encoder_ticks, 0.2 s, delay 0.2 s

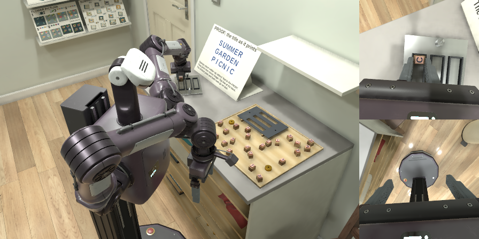R joints 160 21 -114 125 -51 54 -159, 306 -30 229, 0 0 -100, 0 -100 0, 110. L joints 58 134 -110 66 -43 17 -28, -145 830 39, -18 36 -91, 90 44 0, 23. Torso joints 625. Base. Camera 531 -653 1004, -34 71 -62, 92 40 -4
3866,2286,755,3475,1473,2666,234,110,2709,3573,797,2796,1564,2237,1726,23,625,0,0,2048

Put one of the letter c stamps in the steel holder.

3866,2287,754,3476,1473,2666,233,110,2709,3573,797,2796,1564,2237,1726,38,625,0,0,2048
